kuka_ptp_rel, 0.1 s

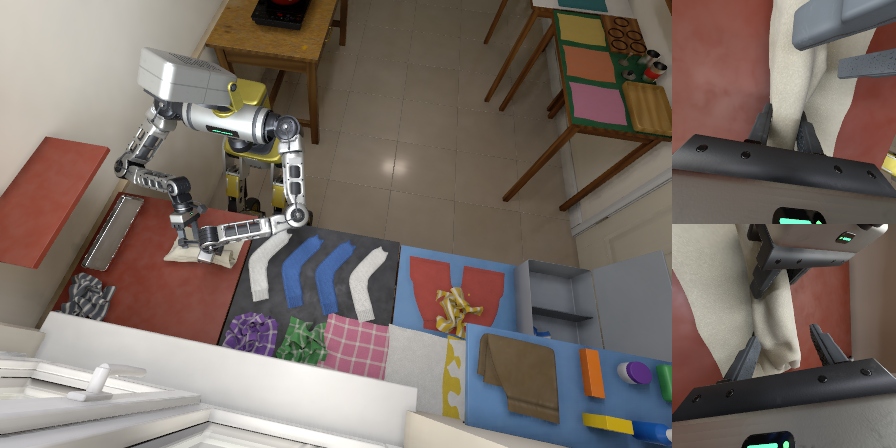R joints 50 33 -65 126 26 -87 -22, 449 -59 858, 64 20 -74, 75 5 66, 70. L joints 63 21 -66 88 72 -85 -27, 471 14 815, 1 -31 -95, -100 -6 0, 31. Torso joints 339. Base. Camera 781 557 1980, -43 -9 -90, -24 97 2

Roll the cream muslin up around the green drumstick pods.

R: PTP_REL {A1 1.03, A2 0.40, A3 1.86, A4 -1.89, A5 5.84, A6 0.25, A7 -2.22}
L: PTP_REL {A1 -0.59, A2 1.05, A3 -0.63, A4 2.80, A5 -3.11, A6 1.67, A7 1.30}
L: GRIP(29.0)
